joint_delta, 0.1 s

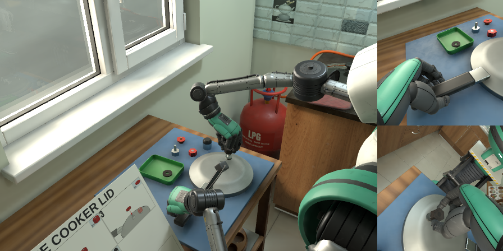R joints 100 11 -104 50 118 -113 -152, 516 -102 87, 0 2 -100, -98 -22 0, 11, tips 15 29 124, 16 65 125, 6 44 63, -10 42 56, -22 42 51. L joints 14 40 -17 128 30 -70 53, 477 145 45, 9 -40 -91, -99 -12 -4, 26, tips 15 -25 124, 21 -66 126, 5 -66 125, -12 -66 122, -28 -65 109. Torso joints 230. Base. Camera -2 690 819, 54 -62 -56, -76 -64 -3

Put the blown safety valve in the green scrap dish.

R485571544535572575691489t502517494i502483494m500500500r500500500l500500500 L500500500500500500499485t501468488i500516495m500508497r501504498l500501500 B500500500
